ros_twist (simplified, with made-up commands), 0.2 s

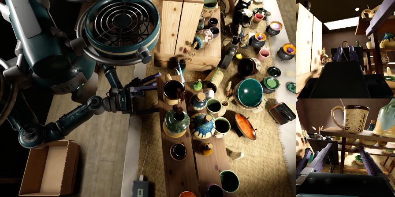R 340 258 244, 40 92 -1, 92 -40 -1, 80. L 244 322 200, 35 72 60, 90 -44 2, 21. Camera 568 104 863, -36 18 -91, 50 86 -3

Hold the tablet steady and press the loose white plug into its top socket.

finished: true
